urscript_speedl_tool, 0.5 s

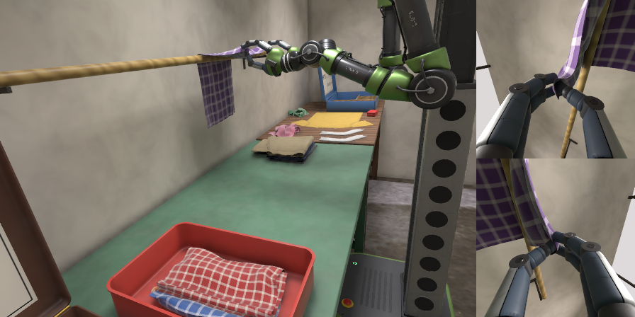R 123 -19 1272, -79 -46 40, 41 -89 -21, 0, tips 0 -3 145, 12 3 147, -12 3 146. L 29 -19 1083, -79 -46 40, -41 89 20, 0, tips 0 5 145, 12 -6 147, -12 -4 147. Base. Camera 521, -3 33 94, 100 10 0

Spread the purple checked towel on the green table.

speedl(in_tool([-0.001, -0.066, -0.028, 0.16, 0.00, 0.00]), a=5) # right
rq_move(255) # right
set_thumb([0.000, 0.000, 0.000]) # right
set_index([0.000, 0.000, 0.000]) # right
set_middle([0.000, 0.000, 0.000]) # right
speedl(in_tool([0.000, 0.068, -0.028, -0.16, -0.01, 0.00]), a=5) # left
rq_move(255) # left
set_thumb([0.000, 0.000, 0.000]) # left
set_index([0.000, 0.000, 0.000]) # left
set_middle([0.000, 0.000, 0.000]) # left
set_base([0.000, 0.000, 0.000])
